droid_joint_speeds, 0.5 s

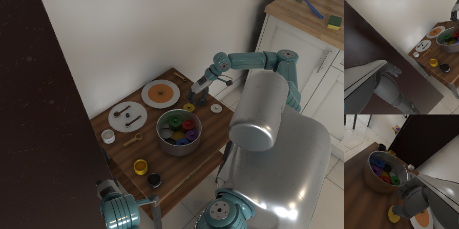R joints 54 78 -44 121 91 -57 -17, 453 -282 117, 0 0 -100, 59 80 0, 26, tips 15 26 125, 24 67 126, 7 68 126. L joints 73 96 -21 126 107 -84 17, 386 360 338, 0 0 -100, -94 34 0, 96, tips 15 12 123, 21 -106 124, 4 -106 125. Torso joints 205. Base. Camera 103 508 1116, 32 -52 -79, -85 -53 0

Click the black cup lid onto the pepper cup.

[-0.25, 0.04, -0.02, -0.60, 0.45, 0.11, -0.97, 0.72, 0.000, 0.000, 0.000, 0.000, 0.000, 0.000, 0.000, 0.000, 0.000, 0.00, 0.00, 0.00, 0.00, 0.00, 0.00, 0.00, 0.00, 0.000, 0.000, 0.000, 0.000, 0.000, 0.000, 0.000, 0.000, 0.000, 0.000, 0.000, 0.000, 0.000]
